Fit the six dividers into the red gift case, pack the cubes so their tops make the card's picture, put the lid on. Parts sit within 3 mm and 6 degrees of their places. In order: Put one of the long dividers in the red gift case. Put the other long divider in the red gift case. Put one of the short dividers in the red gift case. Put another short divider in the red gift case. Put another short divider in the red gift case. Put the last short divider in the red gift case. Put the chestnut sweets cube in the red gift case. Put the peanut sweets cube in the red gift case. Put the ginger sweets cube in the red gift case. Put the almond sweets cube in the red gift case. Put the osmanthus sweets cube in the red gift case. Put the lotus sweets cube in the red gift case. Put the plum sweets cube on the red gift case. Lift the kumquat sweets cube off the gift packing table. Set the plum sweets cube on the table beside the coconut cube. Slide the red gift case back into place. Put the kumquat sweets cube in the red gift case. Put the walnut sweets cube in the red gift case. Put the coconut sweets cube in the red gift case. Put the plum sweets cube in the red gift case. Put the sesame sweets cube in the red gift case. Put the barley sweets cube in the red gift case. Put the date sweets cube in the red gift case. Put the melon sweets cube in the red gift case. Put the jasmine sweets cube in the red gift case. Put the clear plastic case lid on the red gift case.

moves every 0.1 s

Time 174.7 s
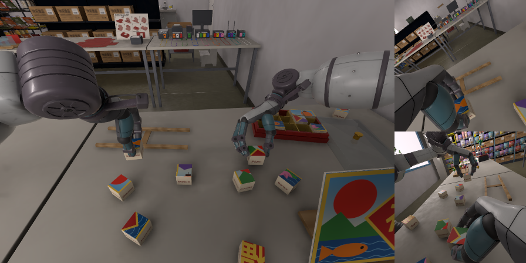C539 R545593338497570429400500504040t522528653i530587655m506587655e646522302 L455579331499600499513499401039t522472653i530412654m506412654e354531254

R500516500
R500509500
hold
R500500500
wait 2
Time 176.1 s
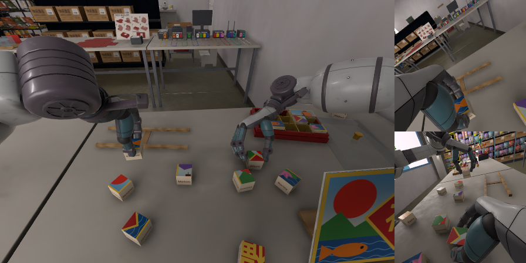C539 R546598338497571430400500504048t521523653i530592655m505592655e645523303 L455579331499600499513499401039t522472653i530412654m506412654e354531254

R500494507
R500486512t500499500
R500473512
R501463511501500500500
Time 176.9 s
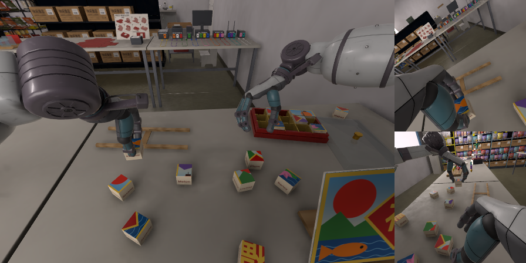C539 R550579355497584446400501506052t521521653i530594655m505594655e645517301 L455579331499600499513499401039t522472653i530412654m506412654e354531254

R518497555528503498500 Lt500490498i500506499m499503499
R519498555528503498500
R519499554528503497500
R518501553528503497500
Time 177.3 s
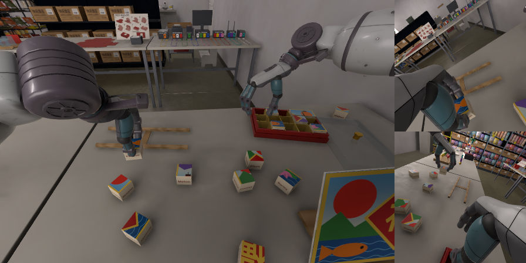C539 R557579379498598481401500511052t521521653i530594655m505594655e646515299 L455579331499600499513499401039t521472653i530412654m505412654e354531254

R515510542523503498500e506507495
R511520529516502499500e505511497
R506525515508501499500
R501523505
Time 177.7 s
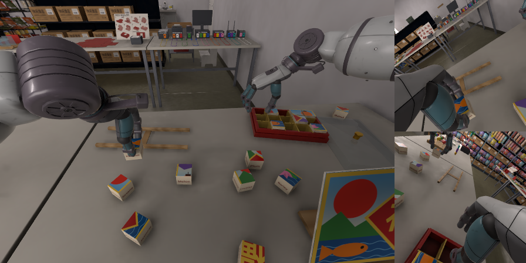C539 R561586390499600499401500514052t521521653i530594655m505594655e648517298 L455578330499600499513499401039t521472653i530412654m505412654e354531254

R499514500
R500506499501500500500
R500500500
hold
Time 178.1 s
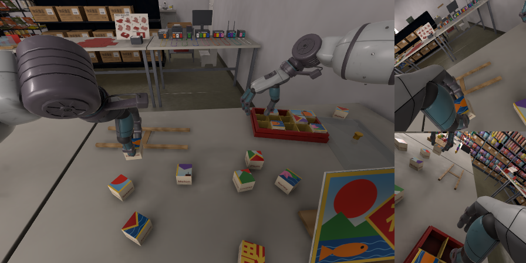C539 R561589390500600500401500514052t521521653i530594655m505594655e648518299 L455578331499600499513499401039t521472653i530412654m505412654e354531254

hold
R500501500t500504500i500497500m500496500
R500503500t500507500i500493500m500492500
R500505499501500500500t500510500i500490500m500490500
R500506500t500511500i500489500m500489500
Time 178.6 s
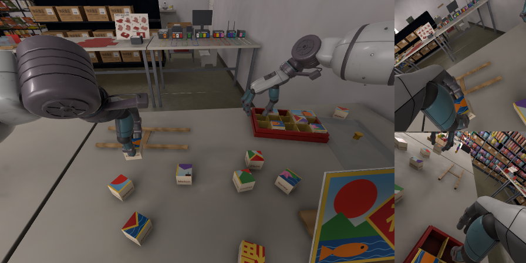C539 R561590390500600500401500514039t521528653i530587655m505587655e648519299 L455578331499600499513499401039t521472653i530412654m505412654e354531254

R500506500t500509500i500495500m500494499
R500506500t500503500i500496500m500496499
R500507500t500499500i500499500m500499500
R500507500t500501499i500497499m500498500
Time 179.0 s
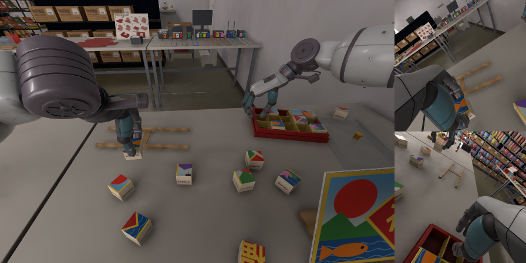C539 R561592390500600501401500514025t521535653i530581655m505580654e648519299 L455578331499600499513499401039t521472653i530412654m505412654e354531254

R500506500t500501500i500499500m500499500
R500506499
R500506499t500504499i500497499m500499499
R500506500t500500501i500499500m500501500
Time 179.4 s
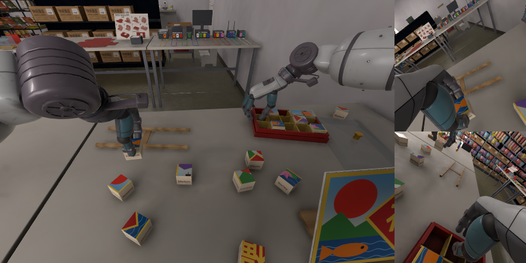C539 R561595390500600500401500514022t522536653i530579654m506579654e648520299 L455578331499600499513499401039t521472653i530412654m505412654e354531254

R500505501t500501500i500499500m501500500
Rt500504499i500498500m500499500
Rt499500500i500501500m500500501
Rt500499500
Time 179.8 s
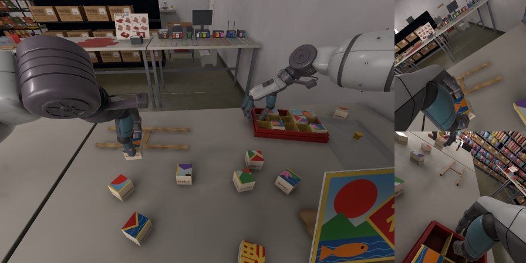C539 R561596390500600501401500514018t521539652i530577654m506578654e648520299 L455578331499600499513499401039t521472653i530412654m505412654e354531254

hold
Rt500501500i500499500m500498499
Rt500504500i500496500m500494499
hold
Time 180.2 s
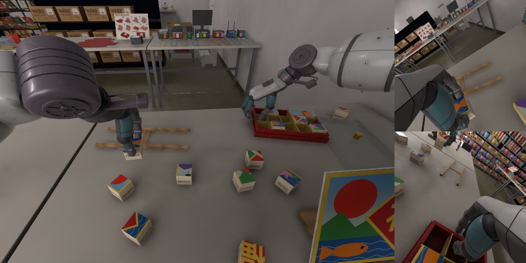C539 R561596390500600501401500514016t521540653i530576654m506575654e648520299 L455578331499600499513499401039t521472653i530412654m505412654e354531254

Rt500503500i500496500m500496500
Rt500503500i500496500m500496500
Rt500503500i500496500m500496500
Rt500503500i500496500m500496500
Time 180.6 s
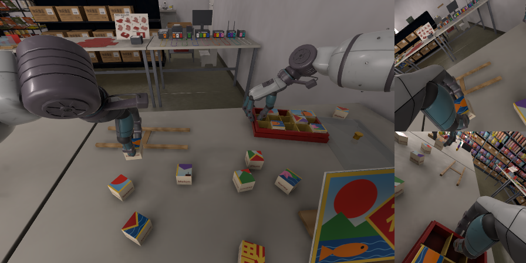C539 R561596390500600501401500514009t522543653i530572654m506571654e648520299 L455578331499600499513499401039t521472653i530412654m505412654e354531254

Rt500503500i500496500m500501500
Rt500504500i500496500m500501500
Rt500502499i500498499m500498499
Rt501510497i499494498m500495499
Rt502517494i499489495m500493497
Rt502519493i499487495m501493497
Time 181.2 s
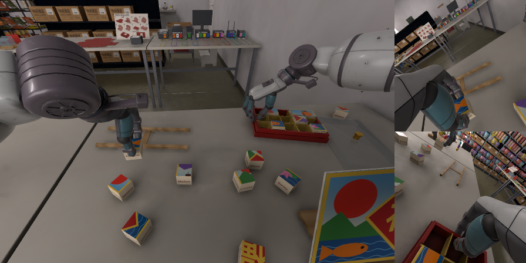C539 R561596390500600501401499514003t522546653i529569654m506570654e648520299 L455578331499600499513499401039t521472653i530412654m505412654e354531254

Rt502519493i500487495m501493497
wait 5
R499500499
R497500498500499500500
R493500496
R489499495500498500500
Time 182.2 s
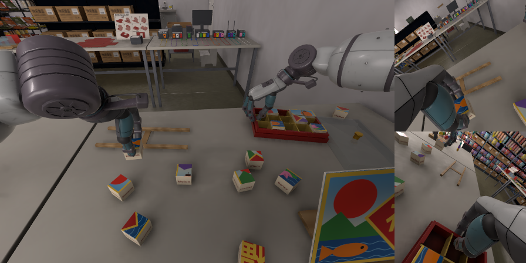C539 R561596390499600501401499513003t522546653i530568654m506569654e648520299 L455578330499600499513499401039t521472653i530412654m505412654e354531254

R484499493
R480500493500498500500
R478499492500497500500
R477499491500497501500
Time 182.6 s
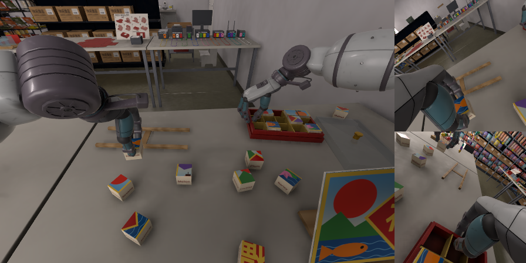C539 R554596387500600501401500510003t521545653i530567654m506568654e646519301 L455578331499600499513499401039t521472653i530412654m505412654e354531254

R475499490500497501500
R473499489500497500500
R470499488500496500500
R469499488500496500500
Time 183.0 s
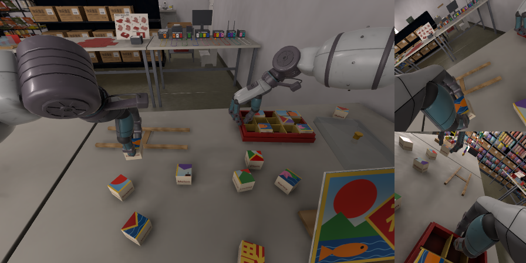C539 R545596384500600501400500507003t521545653i530567654m506569654e642517304 L455578331499600499513499401039t521472653i530412654m505412654e354531254

R469499488500496501500
R469499488500496501500 Lt499490498
R469499488499496500500
R468499488499496500500
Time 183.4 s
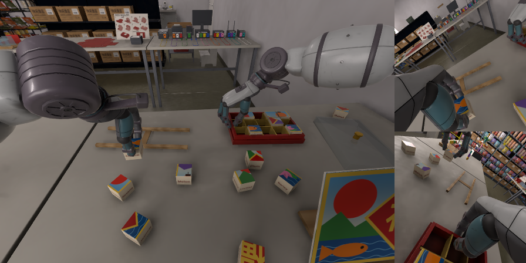C539 R534596380499600501400499501003t521545653i530567654m506569654e638514309 L455578331499600499513499401039t520472653i530412654m505412654e354531254

R468499488500497500500
R469499488500497501500
R471499488500496501500
R472499489500496501500
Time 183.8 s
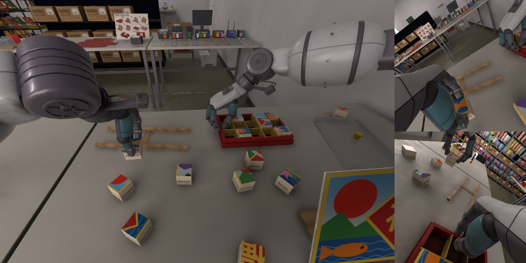C539 R521596375500600500400500496003t521545653i530567654m506569654e632512313 L455578331499600499513499401039t520472653i530412654m505412654e354531254

R473499490500497500500
R475499490500497500500
R477499491
R480499492500498501500
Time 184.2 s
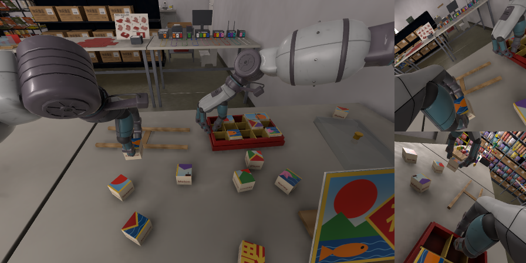C539 R512596371500600501400500492003t521545653i530567654m506568654e626509317 L455578330499600499513499401039t520472653i530412654m505412654e354531254

R483499493500498501500 Lt502490498
R486499494500498500500t503521493i499490496
R489499496
R492499497500499500500
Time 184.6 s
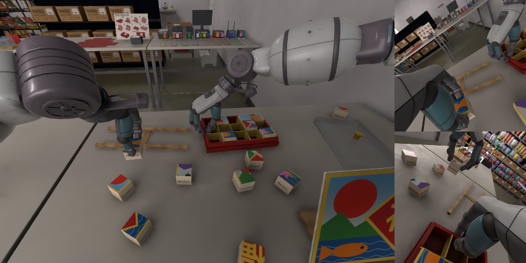C539 R507596369500600501401500489003t521545653i530567654m506568654e623508319 L455578331499600499513499401039t521472653i530412654m505412654e354531254

hold
R497499499
hold
hold
hold
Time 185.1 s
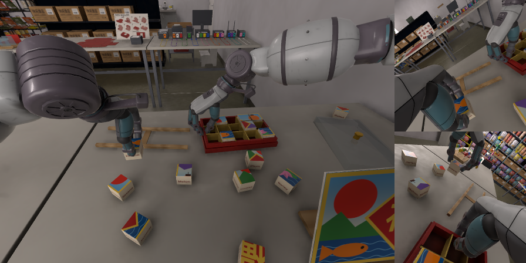C539 R506596369500600501401500489003t521545653i530568654m506569654e622508319 L455578331499600499513499401039t521472653i530412654m505412654e354531254

Rt502511497i500495498m500497499 L509500504
R499498500t500499500i500499500m500499500 L518500508499500500500e514495520
Ri500501500m500501500 L516500507
L507500504
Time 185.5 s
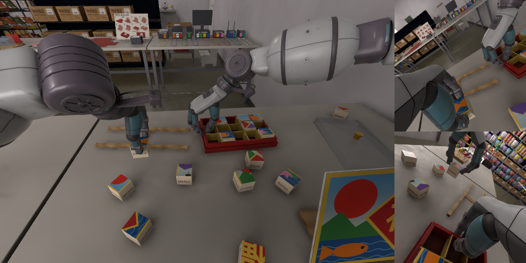C539 R506596369500600501401500489005t521543653i530568654m506569655e622508319 L460579332499600498513498401039t521472653i530412654m505412654e358530259

Rt500500499i500501499m500501499
Rt500499500
Rt500496500i500505500m500505500
R500498500t500491500i500510501m500510501
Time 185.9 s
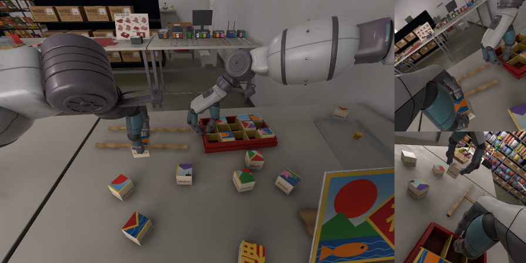C539 R506595369500600501401500489010t521541653i530571654m506572654e622508320 L460579333499600498513498401039t521472653i530412654m505412654e358530259

R500489500t500489500i500513501m500512501
R501477500t500489500i500513500m500512500 L503500501
R509465502500501500500t500490500i500512500m500511500 L521500509499500501500
R521461504500503500500t500490500i500511500m500511500 L541500519498500502500e537493544
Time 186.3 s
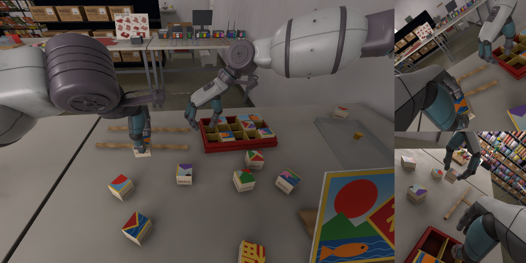C539 R507587369500600501401500489038t521528653i530587654m506587654e625506318 L463579334499600498513498401039t521472653i530412654m505412654e361530262

R541472510500506501500t500493500 L556501526497500503500e548491554
R557489514499508501500 L559501528497500503500e554491553
R564500515499509500500 L559501528497500502500e556495549
R564500515500509500500 L557500528497500502500e557494544
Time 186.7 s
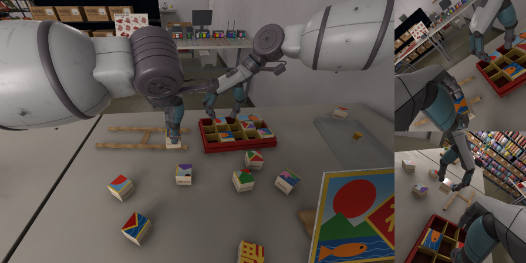C539 R526580373499600500400499499052t521522653i530594654m506594655e637508307 L485579345495600493513494401039t521472653i530412654m505412654e381527283

R563500514500509499500 L556500527498500502500e557495539
R564500514500509499500 L556501526498500502500e558498535
R564500515500509499500 L555503525498500502500e556500530
R564501515500509500500 L549506523498500501500e551500524
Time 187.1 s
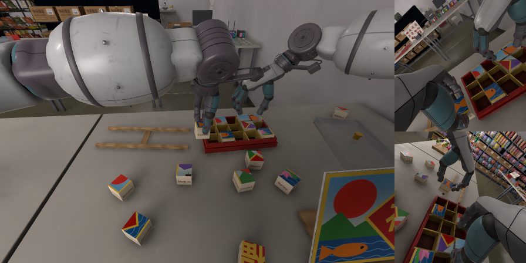C539 R552580379499600501401499512052t521522653i530594654m506594655e651517295 L508580355493599488514490401039t521472653i530412654m505412654e405526298

R563501515500509500500 L531512515
R563500515500509499500 L512516506
R562499515500509499500 L500513501501500500500
R562499515500509499500
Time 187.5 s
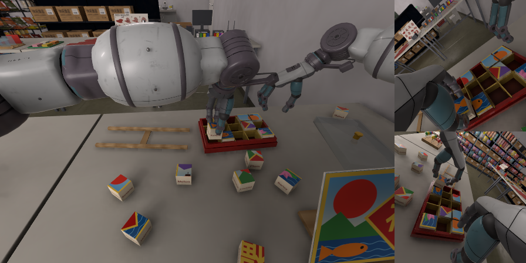C539 R578580385498600501403498524052t521522653i530594654m506594655e659525284 L516585359492599487514489402039t521472653i530412654m505412654e414528302

R564501515499510499500 L500501500
R565501515499510499500
R564500515500509499500
R563499515500509499500
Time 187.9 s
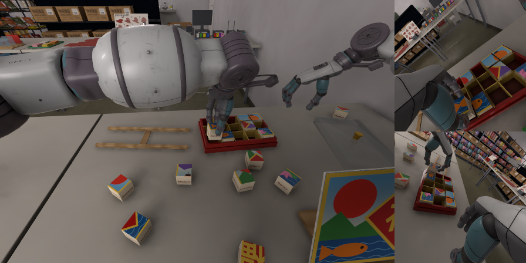C539 R604581390498600500407498537052t521522653i530594654m506594655e662530278 L516585359492599488514489402039t521472653i530412654m505412654e414528302

R563500515500509499500
R563500516500509499500
R563500516500509499500
R564500516500509499500
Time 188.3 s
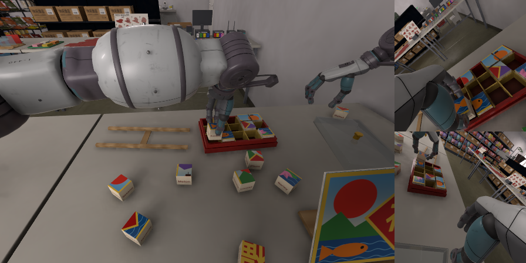C539 R629581396497600500412498548052t521522653i530594654m506594655e663532277 L516585359492599488514489402039t521472653i530412654m505412654e414528302

R564500515500509499500
R562501515500509498500
R553506514501508498500
R542513512501506499500e494498512
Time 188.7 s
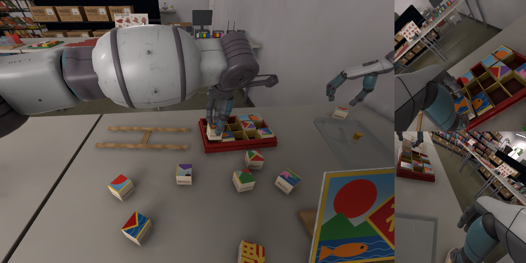C539 R651582401497600500418498557052t521522653i530594654m506594655e661529281 L516585359492599488514489402039t521472653i530412654m505412654e414528302

R524519507500504499500
R509521503
R500514502 L500500500
R499505501
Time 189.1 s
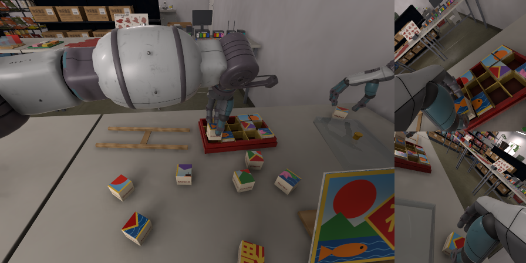C539 R660590403498600500421498561052t521522653i530594654m506594655e660530283 L516586359492599488514489402039t521472653i530412654m505412654e414528302

hold
hold
hold
R500501500 L500501500
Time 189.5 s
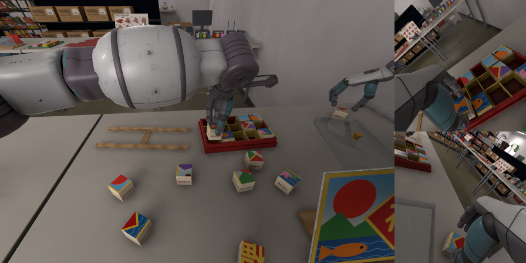C539 R660590404498600500421498561052t521522653i530594654m506594655e660530283 L516585359492599488514489402039t521472653i530412654m505412654e414528302

R501501500500500499500 L499502499
R501503500 L499504499
R501504500 L500504500
R500505500 L501504501
